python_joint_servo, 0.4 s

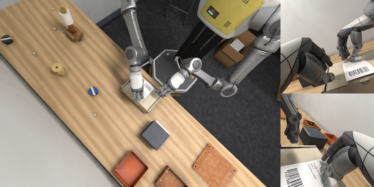R joints 62 45 -81 95 33 -16 55, 708 -11 90, 14 39 -91, 67 64 38, 11, tips 16 37 134, 25 64 136, 6 65 135, -11 66 132. L joints 23 21 -53 115 -34 -73 78, 615 49 113, 60 -15 -78, -80 -15 -58, 16, tips 16 -35 134, 25 -67 135, 6 -67 135, -11 -67 132. Torso joints 694. Base. Camera 923 58 825, -29 -10 -95, -69 71 14
right.servo_j([1.087, 0.790, -1.418, 1.665, 0.581, -0.278, 0.962])
right.gripper.move(0.011)
right.move_thumb(0.016, 0.037, 0.134)
right.move_index(0.025, 0.064, 0.136)
right.move_middle(0.006, 0.065, 0.135)
right.move_ring(-0.011, 0.066, 0.132)
left.servo_j([0.401, 0.369, -0.917, 2.002, -0.594, -1.277, 1.358])
left.gripper.move(0.016)
left.move_thumb(0.016, -0.035, 0.134)
left.move_index(0.025, -0.067, 0.135)
left.move_middle(0.006, -0.067, 0.135)
left.move_ring(-0.011, -0.067, 0.132)
torso.move(0.694)
base.move(0.000, 0.000, 0.000)

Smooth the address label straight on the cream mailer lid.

right.servo_j([0.923, 0.846, -1.311, 1.885, 0.416, -0.423, 1.015])
right.gripper.move(0.029)
right.move_thumb(0.013, 0.020, 0.136)
right.move_middle(0.006, 0.066, 0.135)
left.servo_j([0.342, 0.393, -0.891, 1.873, -0.745, -1.080, 1.541])
left.move_thumb(0.016, -0.034, 0.134)
left.move_index(0.025, -0.067, 0.136)
left.move_middle(0.006, -0.066, 0.135)
base.move(0.000, 0.000, 0.001)
